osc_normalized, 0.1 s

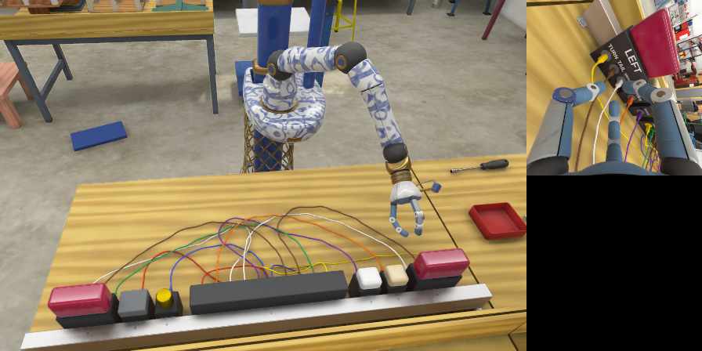R 739 295 105, 89 0 -46, 23 -87 43, 30, tips 0 -23 147, 20 11 146, -20 11 147. Base. Camera 1290 -248 962, -69 11 -72, 13 99 2

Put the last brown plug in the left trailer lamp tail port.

[-0.071, 0.005, 0.023, 0.000, 0.000, 0.000, 0.59, 0.000, 0.000, 0.000, 0.000, 0.000, 0.000, 0.000, 0.000, 0.000, 0.000, 0.000, 0.000]
